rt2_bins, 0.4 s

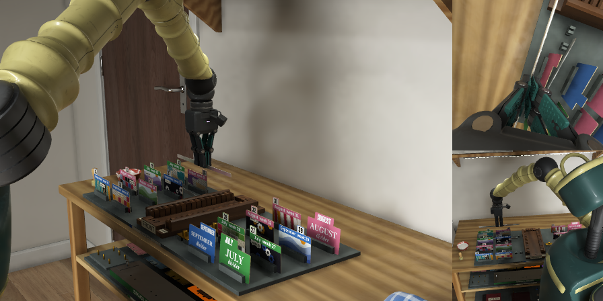R 898 23 91, 0 1 -100, -94 35 0, 3. Camera -486 -1029 541, 80 56 -24, 57 -82 -2

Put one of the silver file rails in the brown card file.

0 103 108 148 128 127 90 255
